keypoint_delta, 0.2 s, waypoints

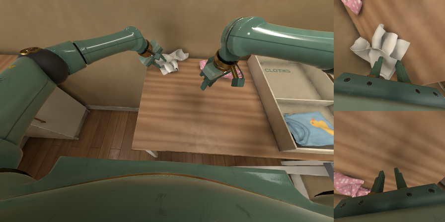R 168 372 306, -8 99 9, -85 -2 -53, 28. L -30 433 512, 50 81 31, -69 59 -43, 35. Base. Head 3 64. Camera 460, 0 90 44, 100 0 0

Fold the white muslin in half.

R500500500500500500500500500 L503500503496503495503499499 B500500500
